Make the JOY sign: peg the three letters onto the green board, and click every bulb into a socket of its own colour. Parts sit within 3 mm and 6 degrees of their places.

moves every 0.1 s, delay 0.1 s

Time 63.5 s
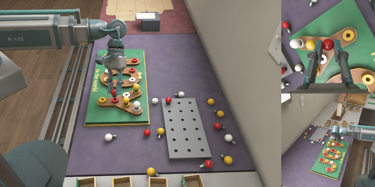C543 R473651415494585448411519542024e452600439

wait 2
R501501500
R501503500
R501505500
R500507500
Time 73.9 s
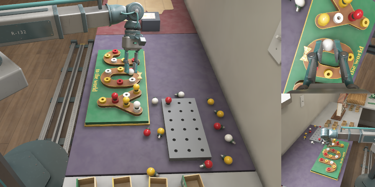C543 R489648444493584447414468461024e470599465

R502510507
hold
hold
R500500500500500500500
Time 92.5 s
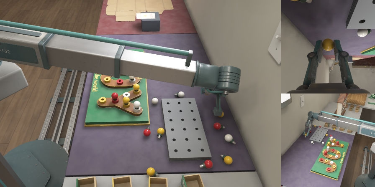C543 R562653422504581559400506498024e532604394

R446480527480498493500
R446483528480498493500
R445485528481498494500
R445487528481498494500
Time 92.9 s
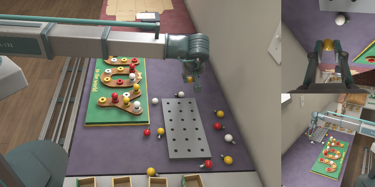C543 R543647431510592539401514493024e510593412

R444489528481498494500
R444491528481498494500
R444492529480498494500
R444494528480498494500
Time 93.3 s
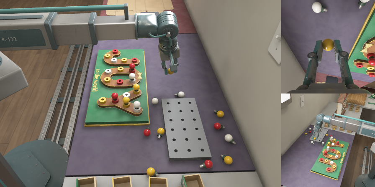C543 R524643440517597518403519487024e487588431

R444496529480498495500
R443497529481497495500
R443499529481497495500
R443501528480498495500
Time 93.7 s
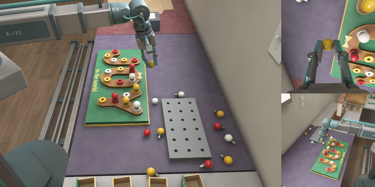C543 R502641451524597493405522479024e464587449

R444505528480498496500
R445508528480498496500
R450513526482498496500
R456518522483499496500
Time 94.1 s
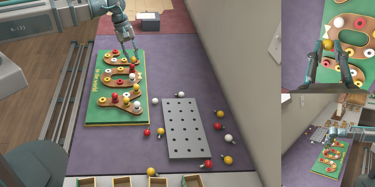C543 R485643460529592473407522472024e444592466

R468521516487499497500
R480521510491499499500
R491515505
R497507502498500500500
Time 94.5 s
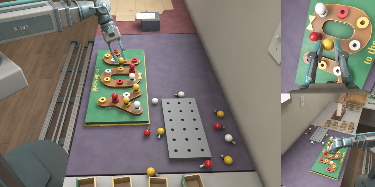C543 R475650465533585460408520467024e435600474

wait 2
R500500500
hold
R500501500
R500502500
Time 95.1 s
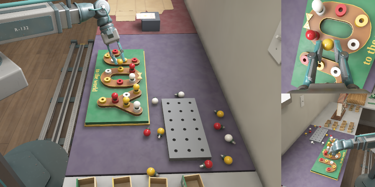C543 R474651465533585459408520467024e435601475

R500504500
R500506501
R500508501
R500510500
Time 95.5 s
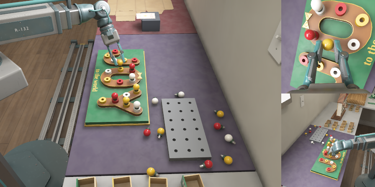C543 R474653465533585459408520467024e435602475

R500511499
R500512499
R501511499
R501510499
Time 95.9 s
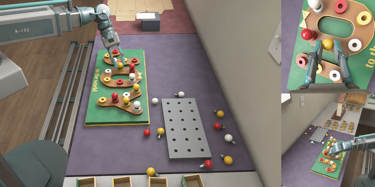C543 R474656465534584459408521467024e435605475

R502511499
hold
R501509499
R500505499
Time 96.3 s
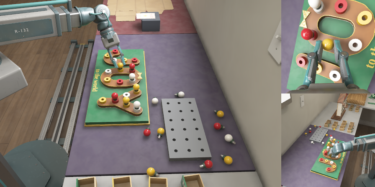C543 R474656465534584458408521467024e435605475

R500502500
R500499500
R500498500
hold
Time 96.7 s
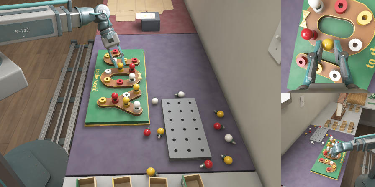C543 R475656465534585459408521467024e435605475

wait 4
R499500500
R499501500500500500515
hold
hold
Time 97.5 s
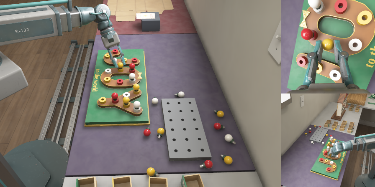C543 R474656465534585459408521467025e434604475

hold
hold
hold
hold
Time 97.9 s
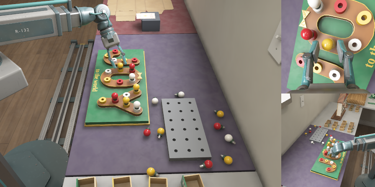C543 R474656465533585459408520467039e435604475

hold
R500491500
R501483498501500500500
R504476488505501500500
R508477475511502501500
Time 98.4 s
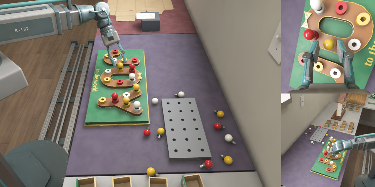C543 R475651465533586461408521468039e435601473

R513480458517504501500
R516484447522505501500
R519489440524505501500
R520492437525505501500
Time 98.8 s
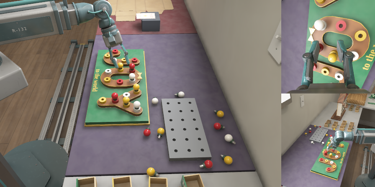C543 R480645448530593480406525478039e439592451

R520495436525506502500
R520497436525506503500
R520499436525506503500
R520501436525506504500
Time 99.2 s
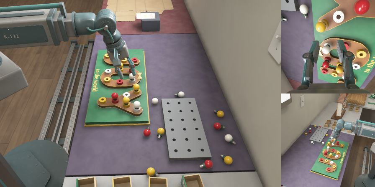C543 R487644426526596507404527493039e447590422

R520502436524506504500
R520504437524506505500
R520506437524506506500
R520509437525505506500
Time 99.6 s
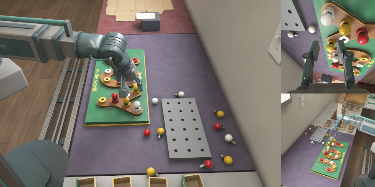C543 R495645402521591537402520508039e457593392

R520512437525505507500
R519516439524505507500
R517520445522504508500
R514524452520504507500
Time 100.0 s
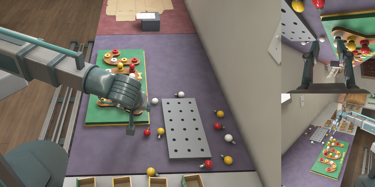C543 R501650384517580558402509517039e468603362

R510526466516503506500
R506524479511502504500
R503516491
R501508497502500501500
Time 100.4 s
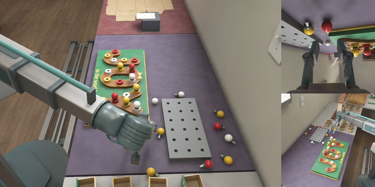C543 R503658375515571569402500520039e474614348

hold
hold
hold
R501507502
R502514504
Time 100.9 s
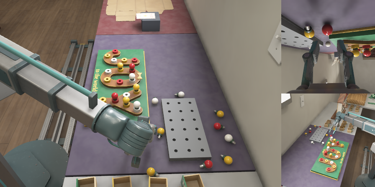C543 R504660375514571569402500520039e474615347

R503520506
R502520507
R502518506
R501514505
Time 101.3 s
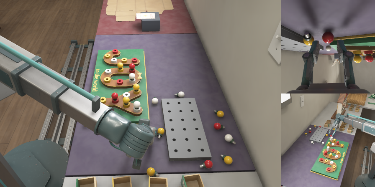C543 R504666377514571569402500520039e475621349

R501511504
R500507502
hold
R500501500
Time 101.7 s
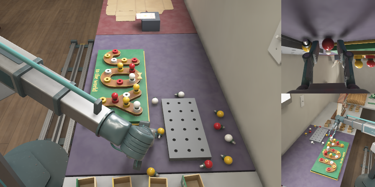C543 R504668377514571569402500520039e475623350

R500500500500500500461
hold
hold
hold
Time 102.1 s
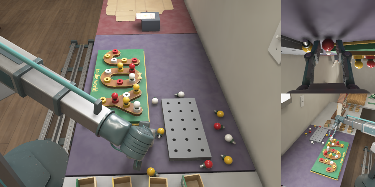C543 R504668377514571569402500520026e475623350

hold
hold
hold
hold
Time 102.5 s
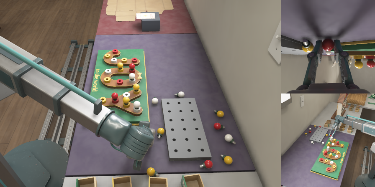C543 R504668377514571569402500520025e475623350

R500491500
R500482501499500500500
R499470502494500501500
R498462506488500503500
R494455515482501505500
